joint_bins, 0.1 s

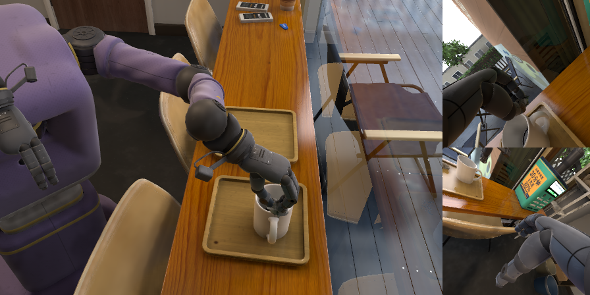R joints 129 11 -76 116 -100 106 -79, 462 7 204, 0 0 -100, 100 0 0, 83, tips 17 -11 104, 26 92 107, 7 92 107. L joints 101 32 -60 73 28 -90 63, 780 321 157, 22 12 -97, -79 -56 -25, 6, tips 17 -27 105, 26 -49 106, 7 -49 106. Torso joints 132. Camera 1066 -39 703, -58 46 -67, 63 78 0

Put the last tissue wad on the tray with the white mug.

128 128 128 128 128 128 128 255 128 128 128 128 128 128 128 128 128 123 140 132 148 131 116 132 16 128 128 128 128 128 128 128 128 128 128
